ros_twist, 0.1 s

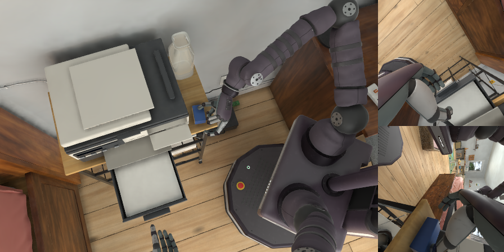R 522 -9 890, 58 44 -69, -64 77 -5, 85, tips 5 -8 138, 23 92 141, 6 92 140, -9 32 70, -22 32 63. L 496 444 957, 65 -66 -37, 26 -26 93, 50, tips 15 -9 139, 21 -74 141, 4 -74 140, -13 -75 136, -28 -78 121. Camera 424 349 1977, 13 -27 -95, -90 -44 1

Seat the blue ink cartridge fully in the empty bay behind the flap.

right_twist: {linear: {x: -0.010, y: -0.008, z: 0.102}, angular: {x: 0.00, y: 0.00, z: 0.00}}
right_gripper: {position: 0.081}
right_thumb: {thumb_x: 0.000, thumb_y: 0.000, thumb_z: 0.000}
right_index: {index_x: 0.000, index_y: 0.000, index_z: 0.000}
right_middle: {middle_x: 0.000, middle_y: 0.000, middle_z: 0.000}
right_ring: {ring_x: 0.000, ring_y: 0.000, ring_z: 0.000}
right_little: {little_x: 0.000, little_y: 0.000, little_z: 0.000}
left_twist: {linear: {x: 0.004, y: 0.001, z: -0.003}, angular: {x: 0.00, y: 0.00, z: 0.00}}
left_gripper: {position: 0.050}
left_thumb: {thumb_x: 0.000, thumb_y: 0.000, thumb_z: 0.000}
left_index: {index_x: 0.000, index_y: 0.000, index_z: 0.000}
left_middle: {middle_x: 0.000, middle_y: 0.000, middle_z: 0.000}
left_ring: {ring_x: 0.000, ring_y: 0.000, ring_z: 0.000}
left_little: {little_x: 0.000, little_y: 0.000, little_z: 0.000}
